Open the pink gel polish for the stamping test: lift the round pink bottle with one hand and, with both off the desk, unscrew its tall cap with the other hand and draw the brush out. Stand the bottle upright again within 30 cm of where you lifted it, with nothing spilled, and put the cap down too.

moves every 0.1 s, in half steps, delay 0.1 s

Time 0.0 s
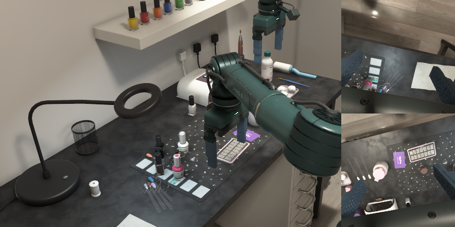C530 R568621546500600500434500425110e638579571 L524640454499600500434499425110e550587383

hold
R500500500500506500500 L500500500500504500500
R500500500500514500495 L500500500500510503500
R500500500500528500500 L497502500502522507500
R500500500500546500495 L494502500503534511495
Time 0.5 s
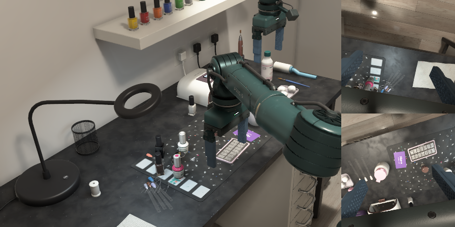C530 R568621546500600500430500428105e638578571 L524640454499600500432499427110e550587383

R500500500500558500500 L494504500502548518500
R500500500500566500495 L493504502502560524500
R500500500500570500500 L490506505501566525500
R500500500500572500495e505482491 L489508506500568527495
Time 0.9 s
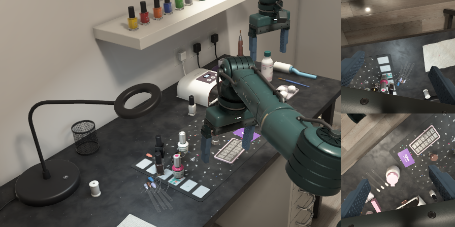C530 R568621546500600500406500467095e638577570 L523641454485599505410488459105e551593380

R500500500500574500500 L488510508500570530500
R500500500500572500495 L488512510498570531497
R500500500500572500500 L486514515497570533500
R500500500500572500496 L485514516494568533497
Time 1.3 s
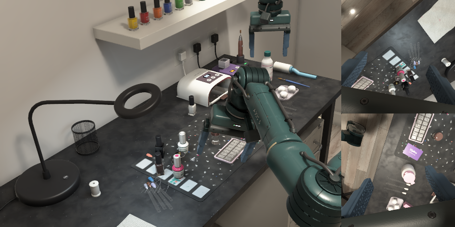C530 R568621546500600500401500513085e639574569 L520643456471595514405470502097e551609376

R500500500500572500500 L485516516494566536500e513598504
R500498500500572500495 L485520519494566536497e523590499
R500500500500572500500 L485522522493564537500
R500500500500572500495 L483522525493564540496
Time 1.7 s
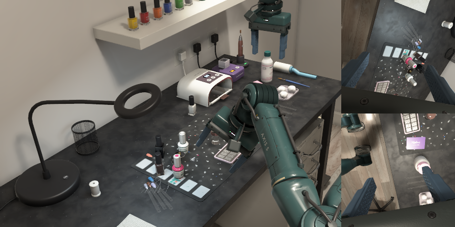C530 R568621546500600500426500567076e640571567 L517648460457585530432448551091e554630376

R501500499500570500500e504482487 L483526528493562543500
R500500500500570500495 L483528530493560543497
R499500499500572500500 L483532533492560547500
R500500500500572500495 L482534538491558548496
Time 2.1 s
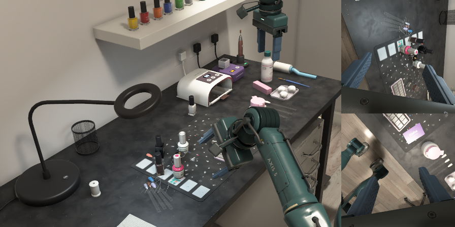C530 R568621546500600500469500595066e641568565 L513654466450573547479438575084e561643375

R500500500500572500500 L480540542491556551500
R500500500500572500495 L481542547491554551496
R500500500500572500500e502480483 L479546552491550554500
R500500500500572500496 L478550556491548557496
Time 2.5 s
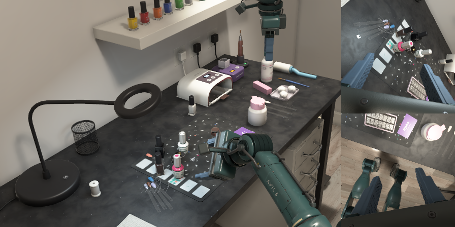C530 R568621546500600500522500598056e641565563 L508662475448558563533446578076e566646373

R500500500500570500500 L478554562490544558500
R500500500500570500496 L477558566488540560497e477528536
R500500500500568500500 L478554565488534554500e485544543
R500500500500564500500 L482550557488526549500e490548546
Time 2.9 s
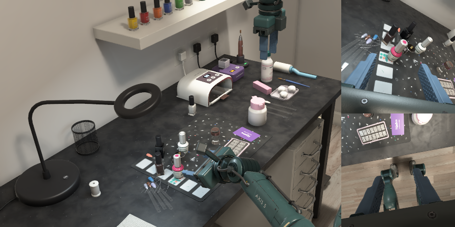C530 R568621546500600500568500573048e642562560 L503674488448542575573477564069e563649377

R500500500500550500500 L486538544493516537500
R500500500500534500500 L491526530495510523500
R500500500500518500500 L496512516496506513500
R500500500499506499497
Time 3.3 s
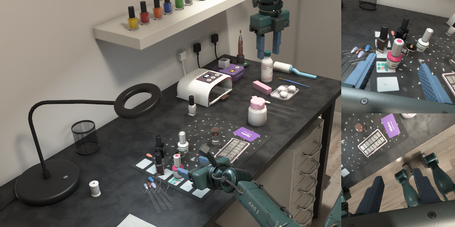C530 R568621546499600500588500547048e642559557 L501682497448534578583499555069e562657385

R500500500500500500497
hold
R500498500500500500500 L500500500
hold
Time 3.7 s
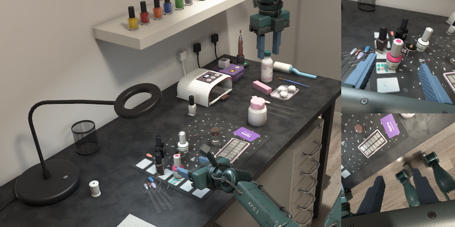C530 R568621546500600500589500546045e642559557 L501682497448534579584500555069e561657386

hold
L499502501500500500497
L493512507
L486526515500500500496
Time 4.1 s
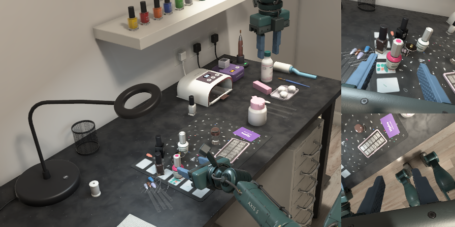C530 R568620546500600500589500546045e642559557 L501682497448534579584500555066e561658386

R500502500 L480540525
L474550534500500500497
L468548544
L466538548
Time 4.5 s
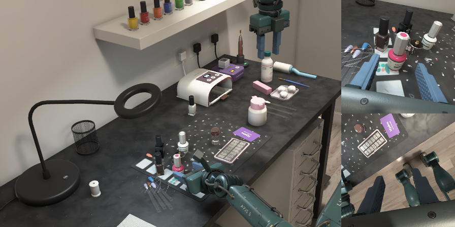C530 R568621546500600500589500546045e642559557 L496691503448534579584500555059e560662393

L471526544
L477518533
L484510523
L492506514e488496516
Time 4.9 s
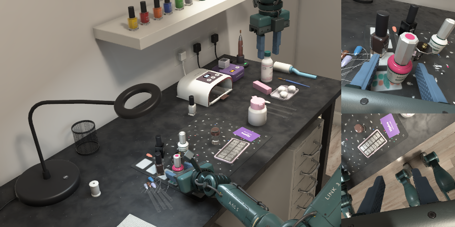C530 R568621546500600500589500546045e642559557 L490696512448534579584500555059e555665403

L496504507
hold
hold
hold
L500498500500500500460
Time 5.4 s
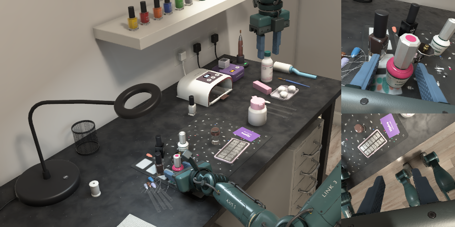C530 R568621546500600500589500546045e642559557 L489697513448534578584500555059e554664406

L499500499500500500460
L499500499500500500460
L500500500500500500460
L500500500500500500464
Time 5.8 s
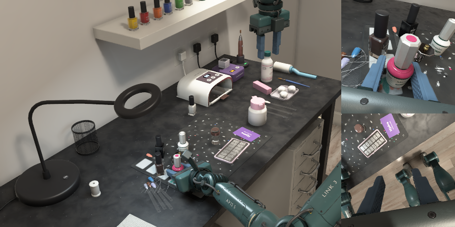C530 R568621546500600500589500546045e642559557 L489697513448534579584500555036e554664406

hold
R497504494500502500500 L503496500
R490514485501508499500 L503490500
R478530468501518499500 L507480498
